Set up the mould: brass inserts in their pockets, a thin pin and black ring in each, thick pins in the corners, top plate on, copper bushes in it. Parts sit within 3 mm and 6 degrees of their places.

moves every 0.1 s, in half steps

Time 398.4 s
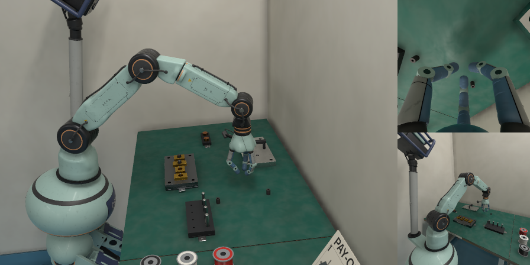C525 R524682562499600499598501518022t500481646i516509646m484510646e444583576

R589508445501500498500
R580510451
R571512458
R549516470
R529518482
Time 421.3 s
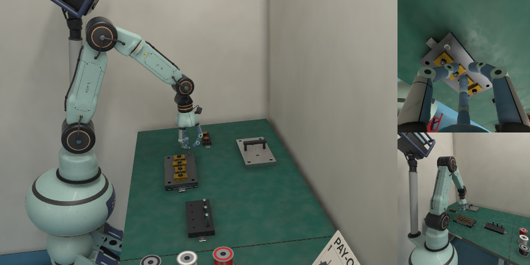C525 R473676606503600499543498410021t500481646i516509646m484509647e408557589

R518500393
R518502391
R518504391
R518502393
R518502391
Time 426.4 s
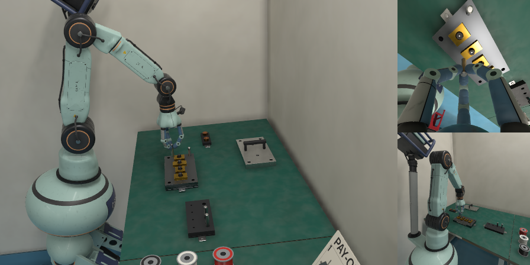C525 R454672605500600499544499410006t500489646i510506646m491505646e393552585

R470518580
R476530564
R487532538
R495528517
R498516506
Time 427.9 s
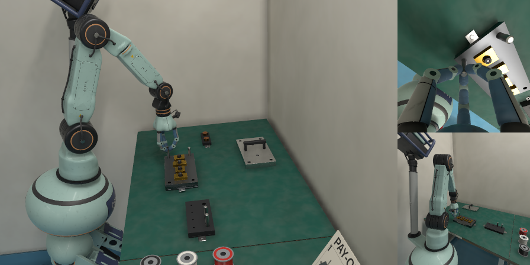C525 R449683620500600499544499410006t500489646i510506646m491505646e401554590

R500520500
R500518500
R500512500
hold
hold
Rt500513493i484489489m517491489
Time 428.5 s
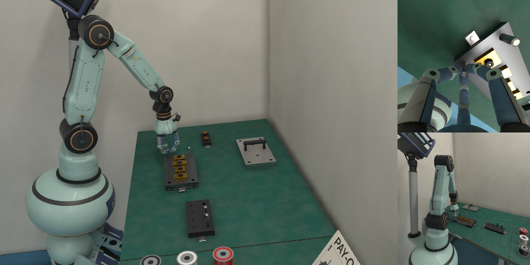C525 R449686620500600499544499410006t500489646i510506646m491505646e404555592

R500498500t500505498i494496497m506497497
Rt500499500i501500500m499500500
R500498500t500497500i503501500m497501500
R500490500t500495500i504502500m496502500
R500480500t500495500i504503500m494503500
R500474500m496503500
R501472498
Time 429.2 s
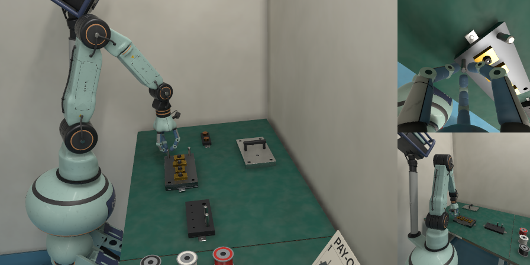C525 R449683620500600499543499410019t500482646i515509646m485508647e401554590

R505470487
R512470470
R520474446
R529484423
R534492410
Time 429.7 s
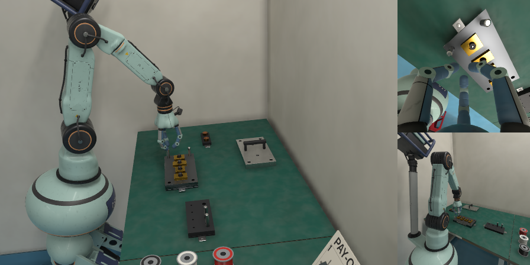C525 R453676608500600500543500410020t500482646i516509646m484509646e395552586

R535498404
R535502404
R537504403
R538504401498500499500
R538502401
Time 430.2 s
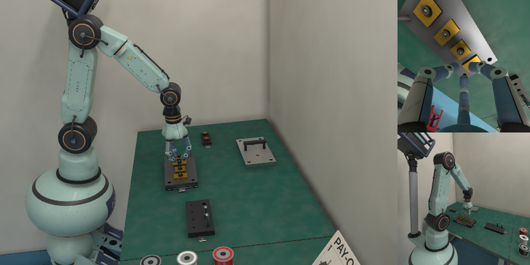C525 R462676582500600500543500410021t500482646i516509646m484509646e399553584

R535502402
R536504400498500499500
R537504403
R537504403
R535502402
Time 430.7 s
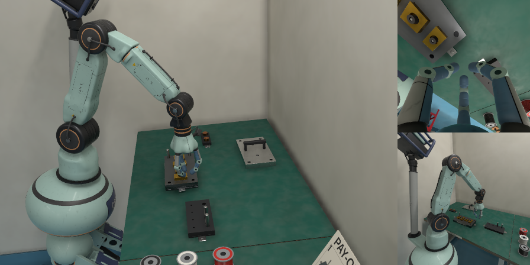C525 R472676555500600500543500410021t500482646i516509646m484509646e409557578

R538502401
R538504401
R538504401
R535504402500500500500
R533506408
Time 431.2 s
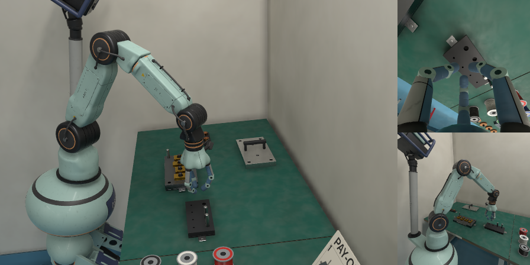C525 R481677528500600500543501410021t500482646i516509646m484509646e421565566

R530512421
R523518438
R514524465
R505530487
R501530498
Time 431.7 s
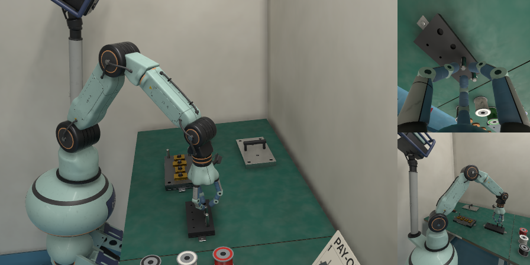C525 R486682514499600500543501410021t500482646i516509646m484509646e428572558

R500526500
R499516502
hold
hold
hold
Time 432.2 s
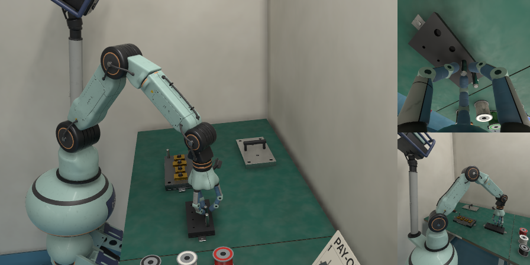C525 R486686515500600500543500410021t500482646i516509646m484509646e429573557

Rt500505500i496498500m504497500
R500502500
Rt500505500i496498500m504497500
Rt500505500i496497500m504497500
Rt500505500i496497500m504498500
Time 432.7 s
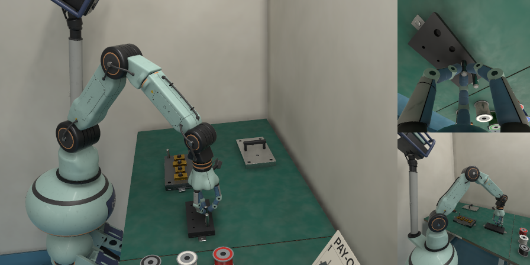C525 R486686515500600500543500410010t500488647i512507647m489506647e429573557

Rt500499500i498499500m501500500
Rt500506496i491495494m509495494
Rt500514492i482490488m518490488
R500492500t500519489i477487483m524486483
R500480500m522487484
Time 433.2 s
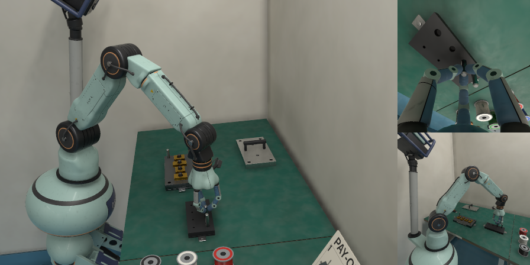C525 R486685515500600500543500410006t500489646i510506646m491505646e429573557

R500472500
R498470504
R495470522
R491470544
R486478568
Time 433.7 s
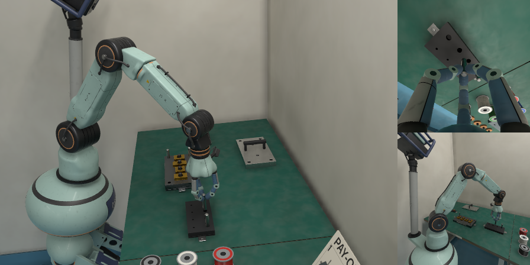C525 R484677521500600500543500410006t500489646i510506646m491505646e424568561

R482488586
R481496594
R481500596
R481500596
R480500598
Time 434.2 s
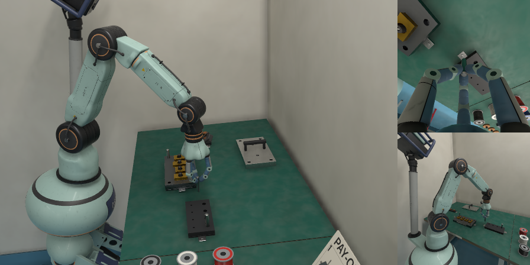C525 R480676547500600499543499410006t500489646i510506646m491505646e417561573

R479502599
R481504594
R484506582
R486508568
R489512549
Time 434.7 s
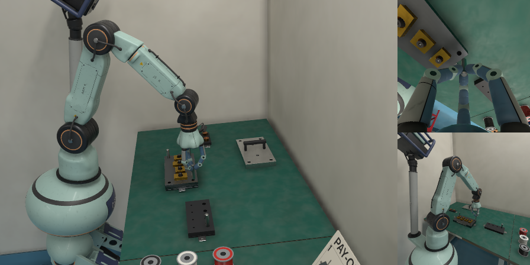C525 R476678570500600500543499410006t500489646i510506646m491505646e411558581

R494514530
R499510513
hold
hold
hold
R498504499501500498500
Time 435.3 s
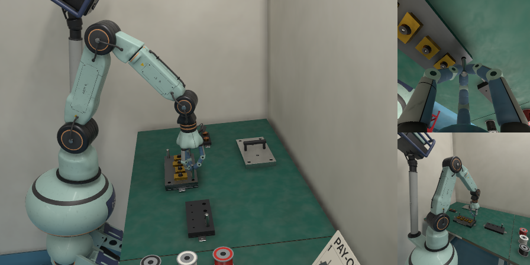C525 R475679572500600500543500410006t500489646i510506646m491505646e412558582

R498510499i479486484
R498510499
R498510499
R500514500
R500518500
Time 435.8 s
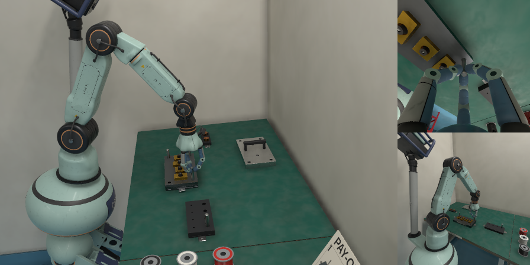C525 R475683572501600500543500410006t500489646i510506646m491505646e413559581

R500520500
R500520500
R500512500
hold
hold
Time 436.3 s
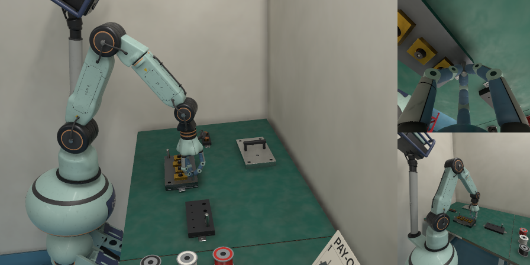C525 R475686572501600500543500410006t500489646i510506646m491505646e416560581

Rt500514492i484490489m516490489
Rt500505498i494496497m506496497
R500498500t500499500i501500500m499500500
Rt500497500i503501500m497502500
R500490500t500495500i504502500m496502500
R500482500
R500474500m497502500
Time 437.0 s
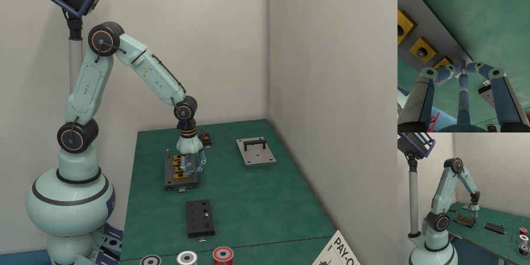C525 R475684572501600500543500410015t500484646i514508646m487507646e414559581

R502472496t500498500i501501500
R503468482i501501500
R506468464
R512478438t500499500
R518488414m499501500
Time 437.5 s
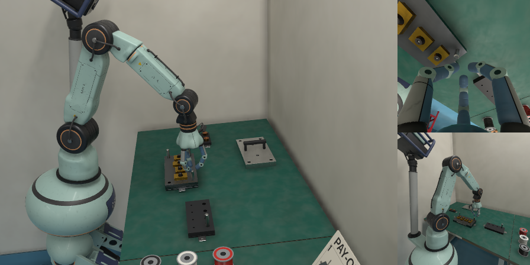C525 R476676564501600501543500410019t500482646i515509646m485509646e411558580

R519496400
R520500398
R521502396
R521504396
R521504396
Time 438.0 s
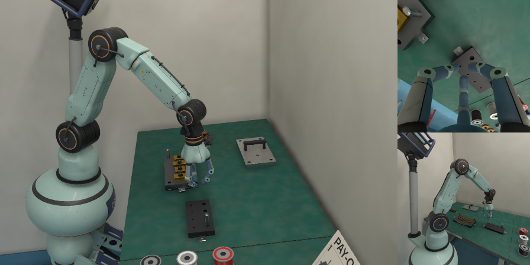C525 R481676536501600501543501410020t500482646i515509646m484509646e419563570

R521504396
R520504398
R518508402
R515512415
R513516436
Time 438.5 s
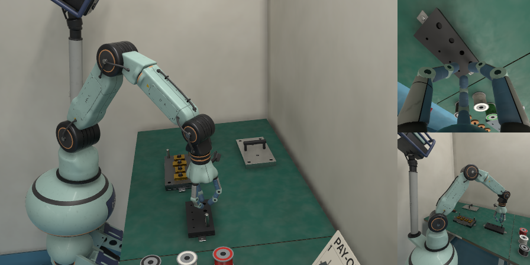C525 R486678509500600501543501410020t500482646i515509646m484509646e427572556

R509524463
R503530486
R501530498
R500526500
R500516500
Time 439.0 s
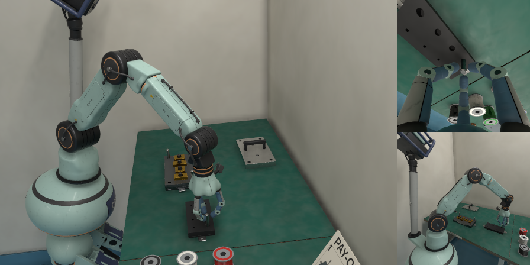C525 R487685504500600500543500410020t500482646i515509646m484509646e430576552

hold
R499500502
hold
Rt500504500i496498500m503498500
R500502500
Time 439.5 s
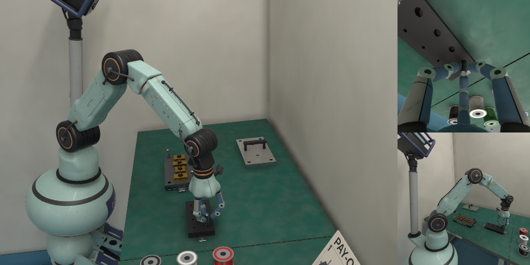C525 R487686505500600500543500410019t500482646i515508646m484509646e430576552

Rt500504500m503498500
R500502500t500504500i496498500m504498500
Rt500504500i496498500
Rt500504500i496498500m504498500
Rt500503499i496498498m503498498
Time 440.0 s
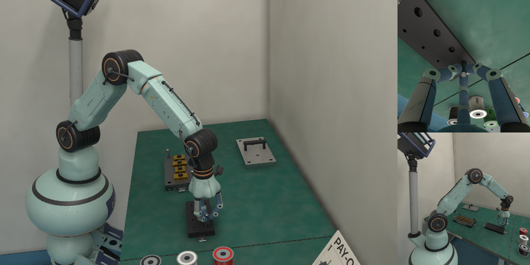C525 R487686505500600500543500410009t500488647i511506647m488507647e430576552

Rt500509495i488492492m512493493
R500500500t500516490i480488485m520488486
R500490500t500518489i478487483m523487484
R500478500m522487484
R499472502
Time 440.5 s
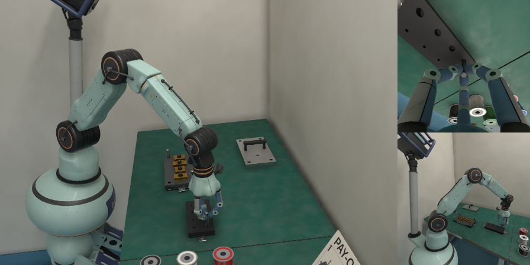C525 R487684505501600500543500410006t500490646i509505645m490506646e429576552

R495470507
R488468523i479488485
R475470546
R463480569
R455488583
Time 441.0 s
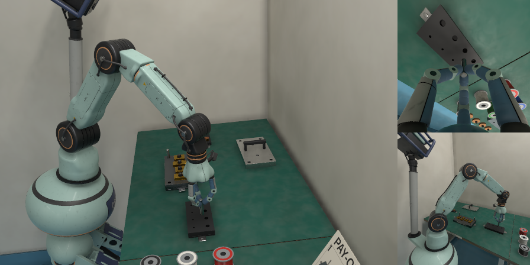C525 R482676514501600500543499410006t500490646i509505645m490506646e423568560

R453496589
R450498592
R450500592
R450500592
R452500591501500503500
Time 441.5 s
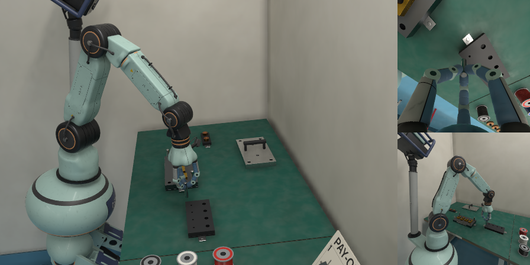C525 R469676539501600500543499410006t500490646i509505645m490506646e410558573

R452500591
R450502592
R451502590
R456504581
R464508567
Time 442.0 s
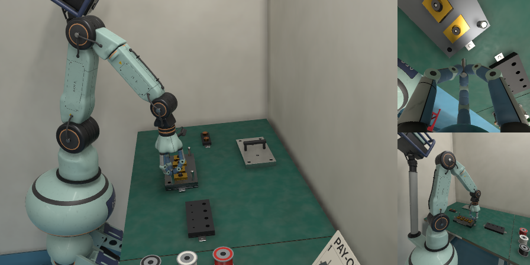C525 R456677563501600499543499410006t500490646i509505645m490506646e397553582

R475514546
R486514529
R495508513
R498504504
hold
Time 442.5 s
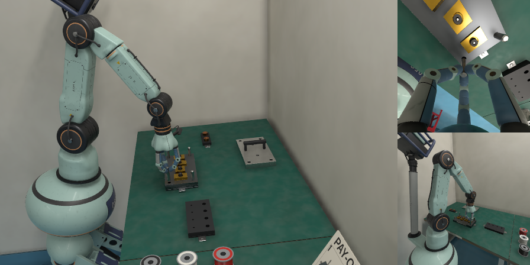C525 R452679571500600500543500410006t500490646i509505645m490506646e395552583

hold
R503504499499500502500
R503510499500500504500
R502510501
R502510501
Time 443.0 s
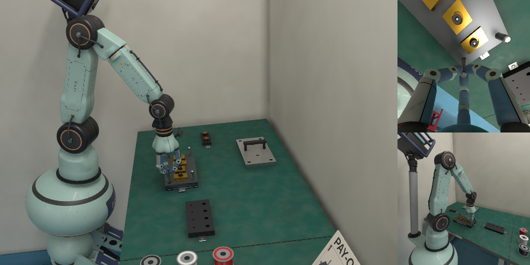C525 R453681570498600500543501410006t500490646i509505645m490506646e398553583

R500514500m521486484
R498518499
R500520500
R500520500
R500512500
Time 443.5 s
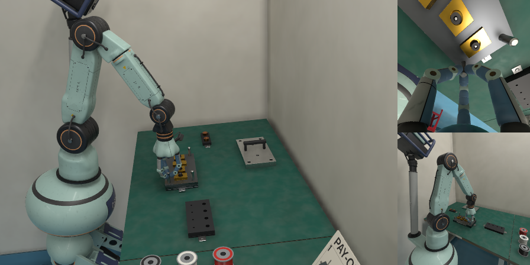C525 R453686570498600500543501410006t500490646i509505645m490506646e402554582

R500504500498500499500
hold
hold
R500500500t500513493i484491490m516489489
R500498500t500504498i494497497m506496497
Rt500499500i501500500m499500500
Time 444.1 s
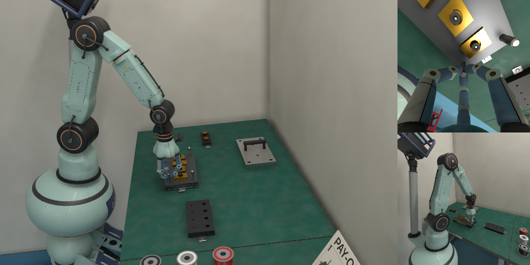C525 R453686571498600500544500410007t500489646i509505646m489506646e402554582

R500498500t500497500i503502500m497502500
R500490500t500496500i504502500m496502500
R500482500t500482500i516509500m485509500
R500476500t500479500i518511500m483510500
R502472501t500484500
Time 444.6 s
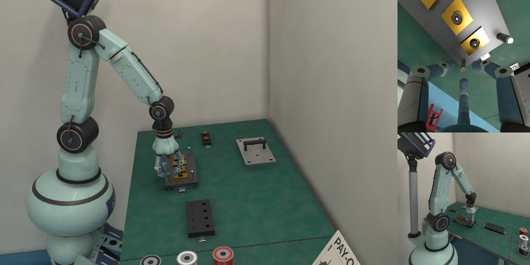C525 R453682571498600500544500410043t500469646i525514646m475515646e399553583

R514468508500504500500i508505500m493504500
R527466518500506500500
R547472532500508500500
R568480545500508500500
R582488553500508500500
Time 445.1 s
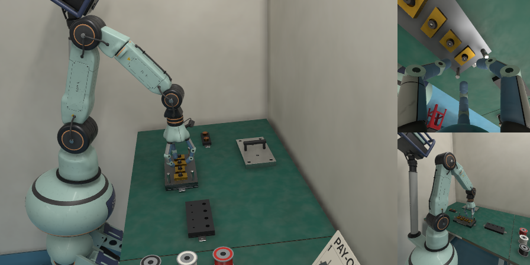C525 R465675578499600499538500407052t500466646i530517646m470517646e400554584

R586492554500508500500
R588494555501510498500
R587494557503510499500
R587494557503510499500
R589496558501510498500
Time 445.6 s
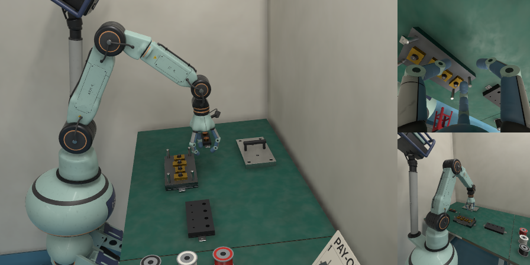C525 R487673592498600500530500405052t500466646i530517646m470517646e417561586

R589496558501510498500
R588496555501508498500
R586496554501510498500
R587496557501510498500
R587494557501510498500
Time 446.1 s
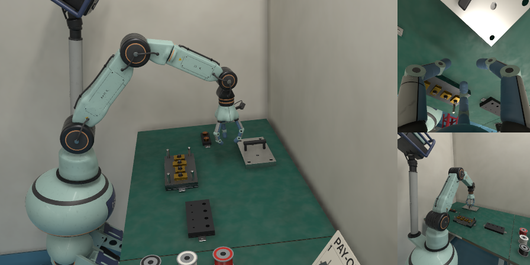C525 R513671609499600500520500402052t500466646i530517646m470517646e434573593

R588496555501508498500
R588496555501508498500
R587498557501510498500
R578500551499510497500
R567506542499508497500
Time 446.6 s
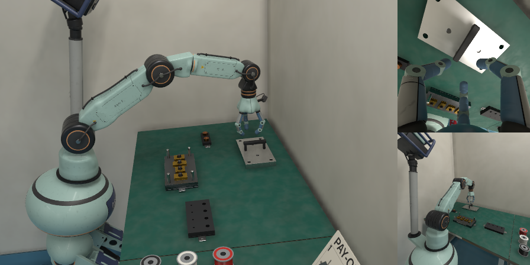C525 R536670623499600499511499401052t500466646i530517646m470517646e451595601

R546510530502506496500
R527514518501506498500
R514508508501504498500
hold
hold
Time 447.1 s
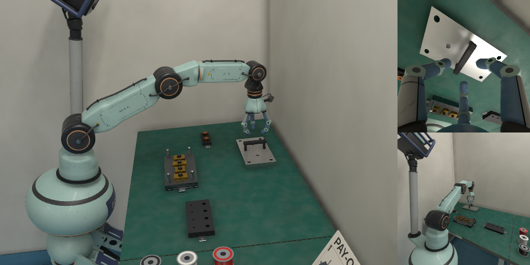C525 R541673626500600500508500400052t500466646i530517646m470517646e457608604

hold
R499514497
R499528497
R498540499
R498548499
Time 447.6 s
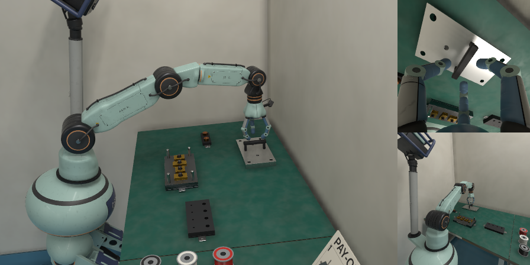C525 R541679626500600500508500400052t500466646i530517646m470517646e457608604

R498552499
R500550500
R500538500
R500528500
R500516500
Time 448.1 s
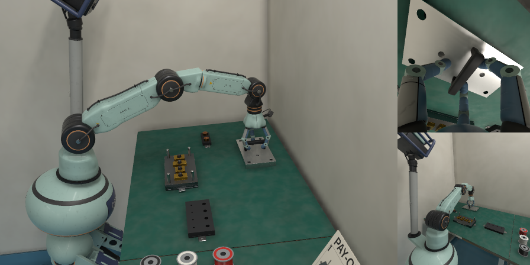C525 R541690626500600500508500400052t500466646i530517646m470517646e458610604

hold
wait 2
R500500500500502500500t500505500i497498500m503498500
hold
R500502500
Rt500504500i497498500m503498500
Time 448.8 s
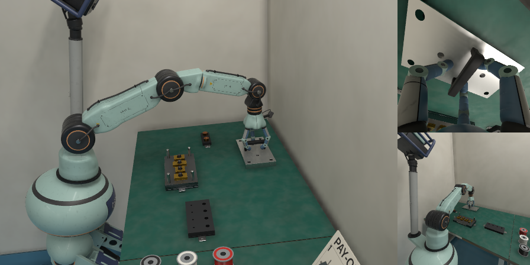C525 R541690626500600500507500400045t500470646i527516646m473516646e458611604

Rt500504500i497498500m503498500
Rt500504500
Rt500504500i497498500m503498500
Rt500504500i497498500m503498500
Rt500504500m503498500
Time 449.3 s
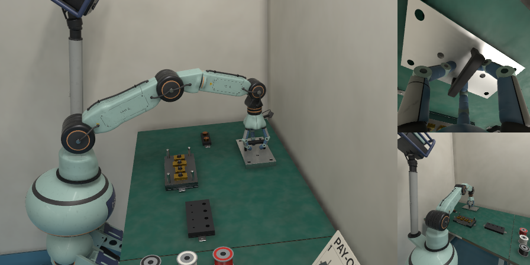C525 R541690626500600500507500400035t500476646i523513646m477513646e458611604

Rt500504500i497498500m503498500
Rt500504500i497498500m503498500
Rt500504500m503498500
Rt500504500i497498500m503498500
Rt500504500i497498500m503498500
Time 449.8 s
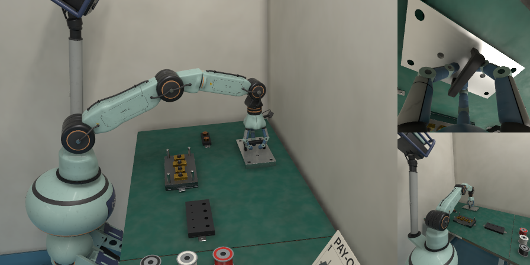C525 R541690626500600500507500400024t500483646i519511646m481510646e458611604

Rt500504500i497498500m503498500
Rt500504500i497498500m499501500
Rt500504500i497498500
Rt500504500i497498500
Rt500504500i496498500
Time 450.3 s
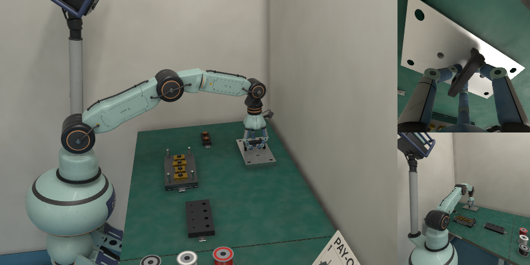C525 R541690626500600500507500400017t500489646i515508646m482510646e458611604

Rt500504500
Rt500499500i496498500
R500498500t500499500i496497500
R500490500i496497500
R500482500i495496500
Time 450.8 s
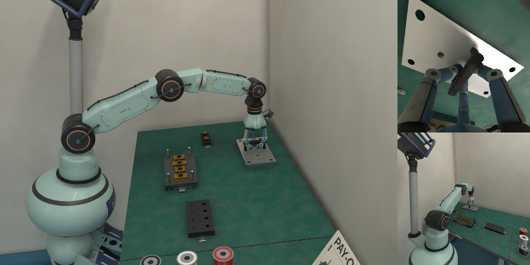C525 R541689626500600500507500400016t500488647i512509648m481511646e458611604

R500472500i494495499
R499460502i493494498m499500500
R499454502t500509496i490490494m506495498
R499454502t500522488i478481482m520487489
R499464502t500531480i469475470m531481478
